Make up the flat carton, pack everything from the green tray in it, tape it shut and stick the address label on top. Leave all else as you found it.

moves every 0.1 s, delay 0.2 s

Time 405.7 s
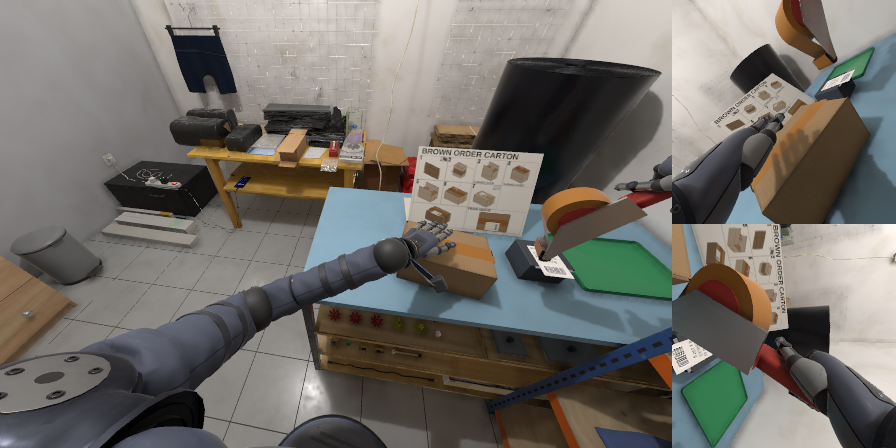C543 R666565338569572509490497599000t566596578i522543580m505542575r488540569l472543567e640560237 L566627352530592527432540439030t555396575i527356597m504346601r482355597l460377585e460617309 E517543

Lm500501501
hold
R489498501500497502500 L494496498503502499500
R471497504500491503500 L485489496508507496500
R459496506499487503500 L478485494511511495500
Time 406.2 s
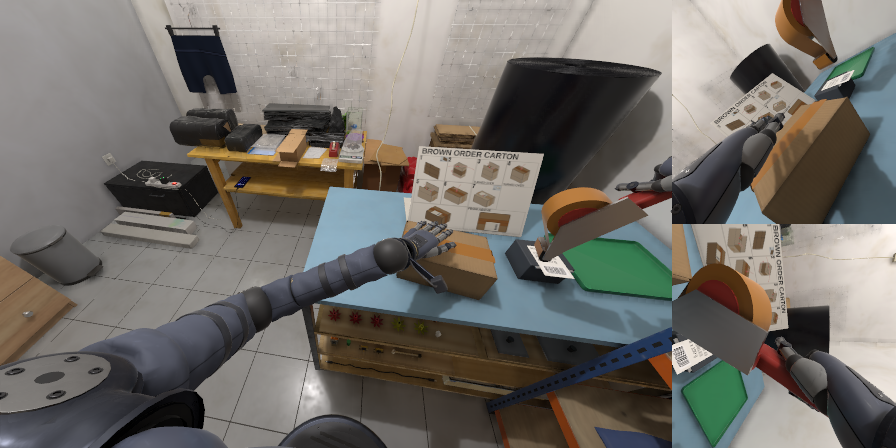C543 R666565338569572509490497599000t566596578i522543580m505542575r488540569l472543567e640560237 L566627352530592527432540439030t555396575i527356597m504347602r482355597l460377585e460617309 E517543

R455495506499486504500 L476485494512512495500
R456496506499487504500 L477485494512512494500
R459497506499487504500 L478485494512512494500
R459497506498486504500 L478485494512512495500
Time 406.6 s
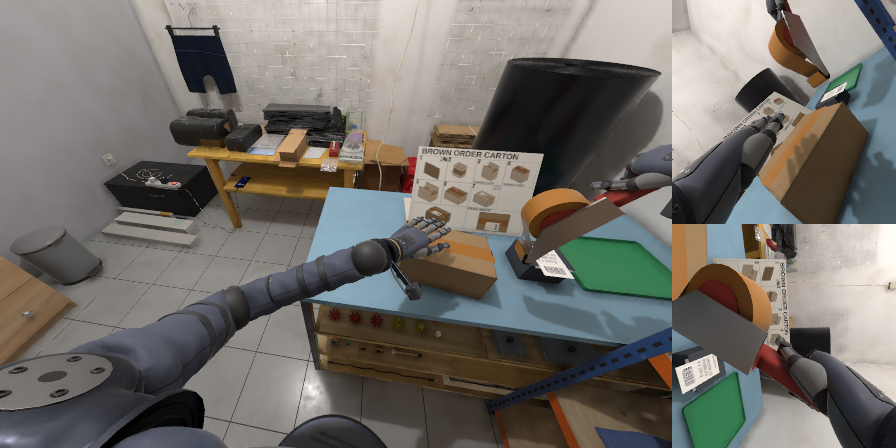C543 R651564341565574520473498596000t566596578i522543580m505542575r488540569l472543567e640560238 L559621350540585535427552456030t555396575i527356597m504347602r482355597l460377585e446617309 E517543

R458497506498486504500 L478485494512512495500
R457496506499486504500 L477485495512512494500
R458496506499487505500e497497511 L477486495511511494500
R459496506498487505500 L478485495511511494500
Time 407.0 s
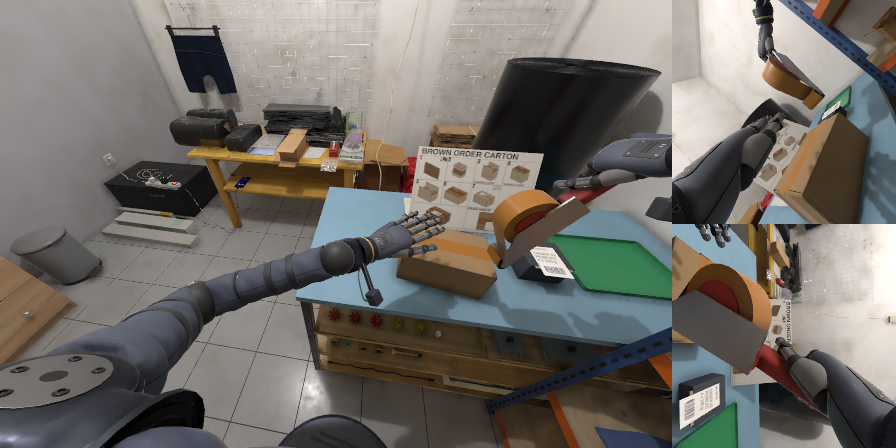C543 R632563344557576531454499589000t566596578i522543580m505542575r488540569l472543567e639560242 L550614348553574542426565481030t555396575i527356597m504347602r482355597l460377585e429612310 E517543

R459496506498486504500 L479485495512512495500
R459497506498486504500 L478485495512512495500
R459497507499487504500 L478485496512512494500
R458496507499487504500 L478486496512512494500
